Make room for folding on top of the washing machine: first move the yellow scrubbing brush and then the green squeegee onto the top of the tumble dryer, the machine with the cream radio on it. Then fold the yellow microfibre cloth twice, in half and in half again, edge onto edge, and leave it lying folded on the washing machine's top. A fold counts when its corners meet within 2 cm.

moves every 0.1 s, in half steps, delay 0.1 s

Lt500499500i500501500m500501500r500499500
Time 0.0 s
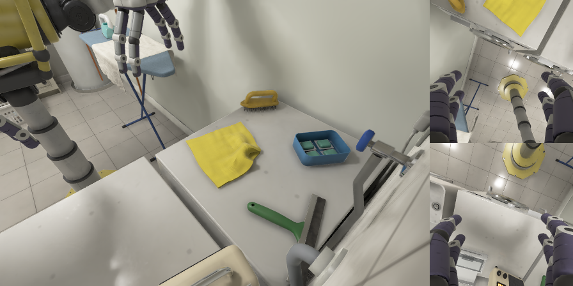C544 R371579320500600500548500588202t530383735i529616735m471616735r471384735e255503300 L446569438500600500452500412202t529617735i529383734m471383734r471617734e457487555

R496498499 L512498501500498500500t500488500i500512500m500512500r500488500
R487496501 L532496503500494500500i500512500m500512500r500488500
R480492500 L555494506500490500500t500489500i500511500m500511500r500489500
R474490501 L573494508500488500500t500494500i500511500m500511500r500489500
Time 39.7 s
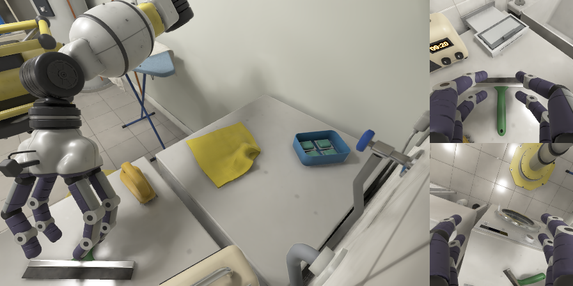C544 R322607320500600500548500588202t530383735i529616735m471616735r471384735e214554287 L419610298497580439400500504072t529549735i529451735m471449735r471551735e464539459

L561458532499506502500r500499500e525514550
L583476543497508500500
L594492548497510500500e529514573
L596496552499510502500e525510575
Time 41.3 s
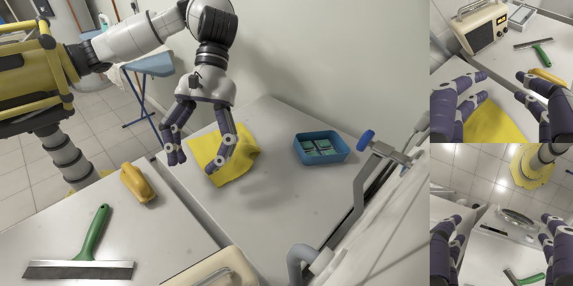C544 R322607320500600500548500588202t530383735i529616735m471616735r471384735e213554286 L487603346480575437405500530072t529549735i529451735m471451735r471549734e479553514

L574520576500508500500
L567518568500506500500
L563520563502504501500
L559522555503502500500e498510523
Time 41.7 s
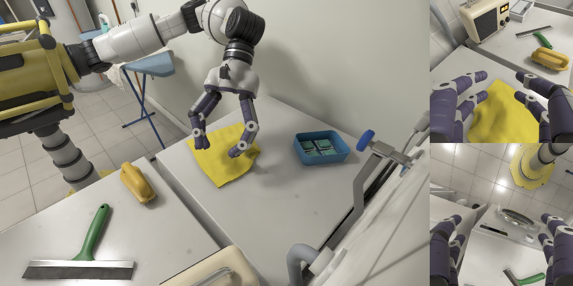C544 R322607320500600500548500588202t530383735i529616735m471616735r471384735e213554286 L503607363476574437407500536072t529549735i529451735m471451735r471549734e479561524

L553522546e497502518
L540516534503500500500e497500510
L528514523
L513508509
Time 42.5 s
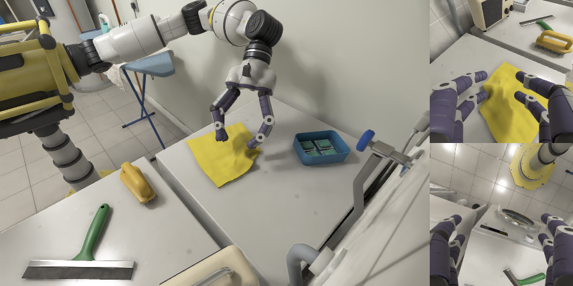C544 R322607320500600500548500588202t530383735i529616735m471616735r471384735e214554287 L516612375475574438407500538072t529549735i529451735m471451735r471549734e479563529

L502518497
L504536495
L504546495
L500544497
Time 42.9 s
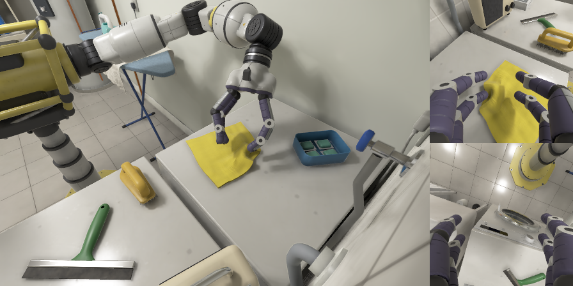C544 R322607320500600500548500588202t530383735i529616735m471616735r471384735e214554287 L516616374475575438407500538072t529549735i529451735m471451735r471549734e480564528

L494534501
L492522504
L495510506
hold
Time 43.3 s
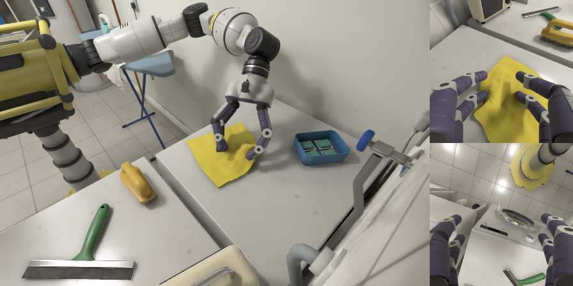C544 R322607320500600500548500588202t530383735i529616735m471616735r471384735e214554287 L515624374475574438407500537072t529549735i529451735m471451735r471549734e480566529

L500500500
hold
Lt500506500i500494500m500495500r500506500
L501502498500502500500t500516500i500484500m500482500r500516500
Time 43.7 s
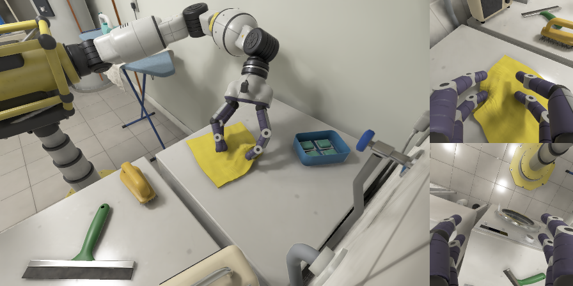C544 R322607320500600500548500588202t530383735i529616735m471616735r471384735e214554286 L515624374475574438407500537072t529549735i529451735m471451735r471549734e480567530

L504504495500504500500m500479500
L506504492500506500500m500481499
L506504492500508500500m500488499r500506500
L507502493500508500500r500504500
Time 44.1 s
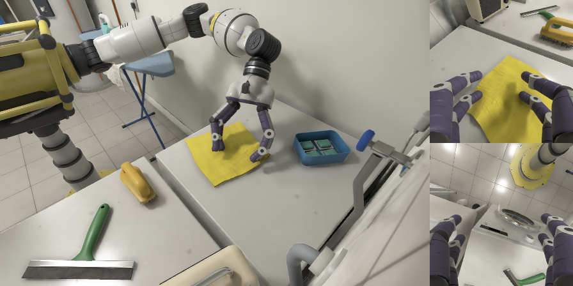C544 R322607320500600500548500588202t530383735i529616735m471616735r471384735e214554287 L516624373473574439408500540102t529564735i529437735m471433734r471563734e480566528

L509502491500508500500m500498500
L509504491500508500500m500500501e501484471
L506502492500506500500m500503501r500501501
Lm500504501r500499501
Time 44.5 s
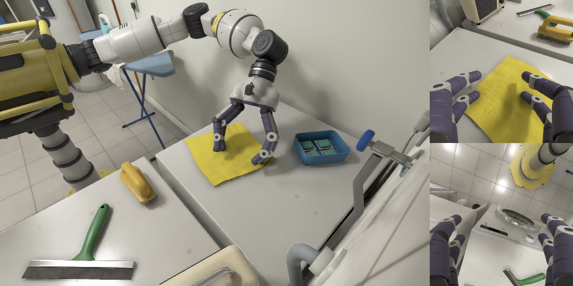C544 R322607320500600500548500588202t530383735i529616735m471616735r471384735e214554287 L517625372469574441411500546103t529564735i529436735m471428734r471567734e481565522

Lm500504500
L500502500m500504500r500498500
Lm500505500
Lm500505500r500497500
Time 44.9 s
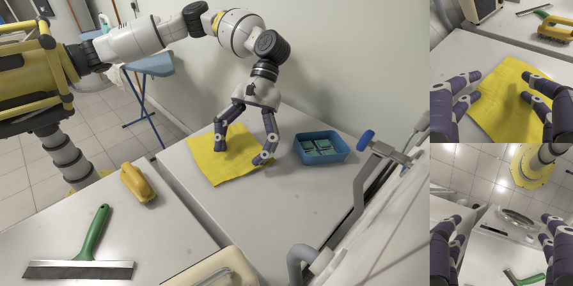C544 R322607320500600500548500588202t530383735i529616735m471616735r471384735e214554287 L517624371468574441412500547103t529564735i529436735m471432734r471567735e481564520

hold
Lm500504500r500497500
hold
L502500501
L502492501r500498500
L500482500r500498500
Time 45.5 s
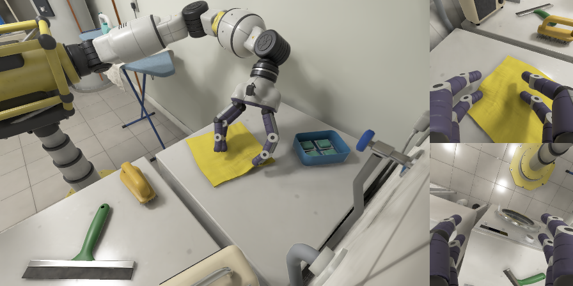C544 R322607320500600500548500588202t530383735i529616735m471616735r471384735e214554287 L518624371468574441412500547103t529564735i529436735m471436734r471565735e481564520

L500476500m500499500r500499500
L500478500r500501500
hold
Lm500499500
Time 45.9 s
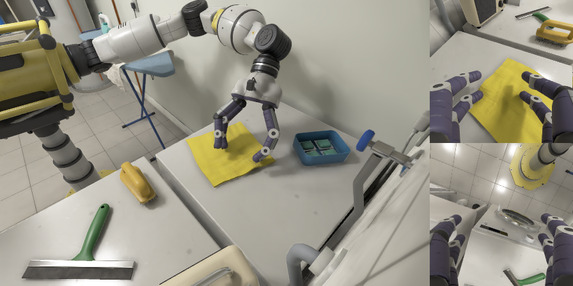C544 R322607320500600500548500588202t530383735i529616735m471616735r471384735e214554287 L518620371468574441412500547103t529564735i529436735m471437734r471564735e480562520

L500500500
hold
Lt500494500i500506500m500506500r500494500
L500500500503496500500t500488500i500512500m500512500r500488500
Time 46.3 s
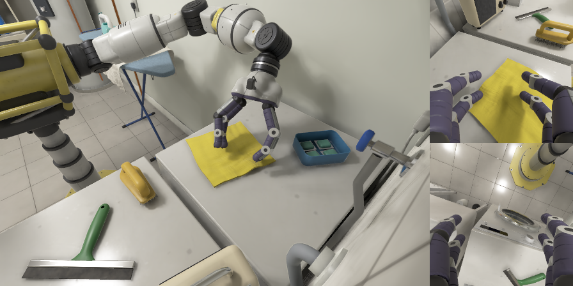C544 R322607320500600500548500588202t530383735i529616735m471616735r471384735e214554287 L518620371468574441412500547103t529564735i529436735m471436734r471564735e480562520

L499500502503492500500t500488500i500512500m500512500r500488500
L495496504504486501500t500488500i500512500m500512500r500488500
L493494507506480502500t500488500i500512500m500512500r500488500
L493494507509472501500t500488500i500512500m500512500r500487500
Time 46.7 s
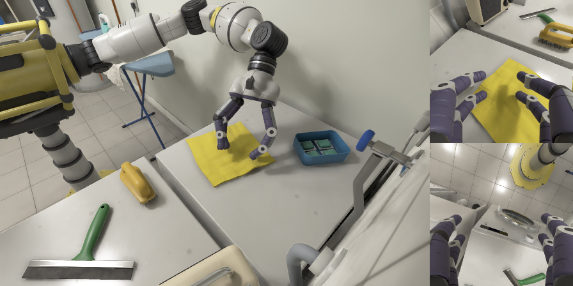C544 R322607320500600500548500588202t530383735i529616735m471616735r471384735e214554287 L517619372473576441408498539075t529550735i529449735m471450735r471551735e480561522

L491492509510466500500t500496499i500505499m500505499r500494499
L491492509510464500500t500489497i500516496m500516496r500484496
L489492509512464501500t500497499i500504499m500504499r500495499
L490494507512466501500t500490498i500512497m500512497r500487497
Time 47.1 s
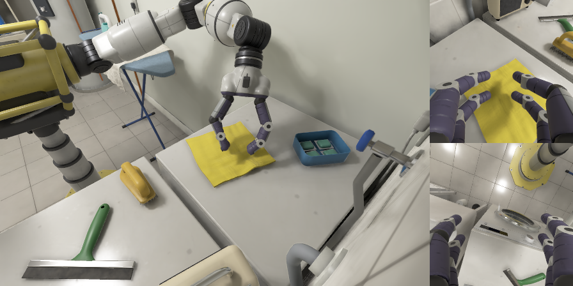C544 R322607320500600500548500588202t530383735i529616735m471616735r471384735e214554286 L516618374488580441401495514050t529538733i529463733m471463733r471537733e477557530

L490494507512466501500t500504502i500495502m500495502r500505502
L490494510513466502500m500495502
L491494509513466502500e489466495
L491494506512464501500
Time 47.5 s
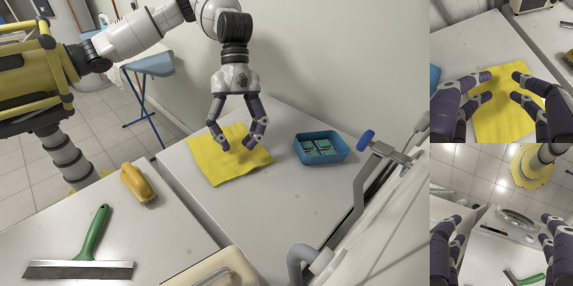C544 R322607320500600500548500588202t530383735i529616735m471616735r471384735e214554286 L515617376502585447401494486052t529539734i529462734m471462734r471538734e474550532

L491496506512464501500
L488494506512466501500
L491494506513466502500
L491496506513466502500
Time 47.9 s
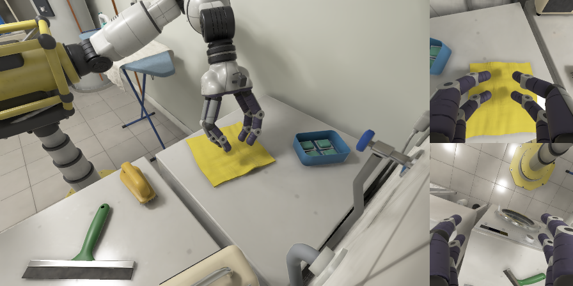C544 R322607320500600500548500588202t530383735i529616735m471616735r471384735e214554287 L513616378515589457409495459054t529540735i529460734m471461734r471539734e471541529

L491496506513466502500
L491496506513464502500
L492498504512464501500
L492498504509466504500
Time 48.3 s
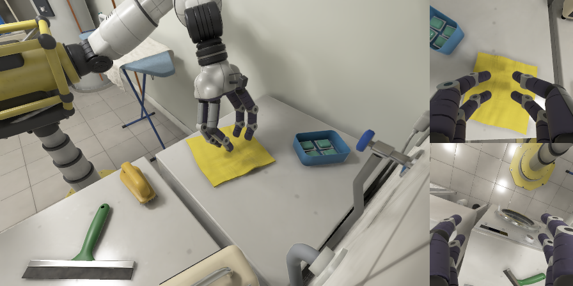C544 R322607320500600500548500588202t530383735i529616735m471616735r471384735e214554287 L512616380523593470424498435054t529540735i529460734m471460734r471539734e467529521

L493498507506466509500e487474466
L495498506505464511500e490482470
L495498506503464512500
L494498505503466512500
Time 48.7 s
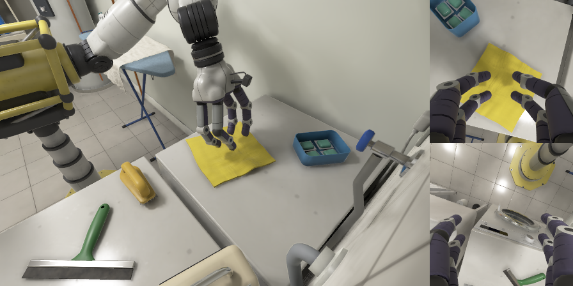C544 R322607320500600500548500588202t530383735i529616735m471616735r471384735e214554287 L510615382524595480445496417054t529540735i529460734m471460734r471539734e463522513

L495498506503466510500
L495500506503464510500
L495500506502466511500
L497502508502466511500
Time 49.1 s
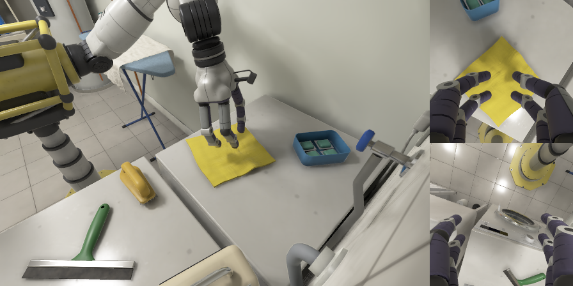C544 R322607320500600500548500588202t530383735i529616735m471616735r471384735e214554287 L509615383520597488470494405054t529540735i529460734m471460734r471539734e461519507

L497500508503464510500
L494500505505466511500e501500478
L495500506503466512500e515520486
L496504509503466512500e514518488
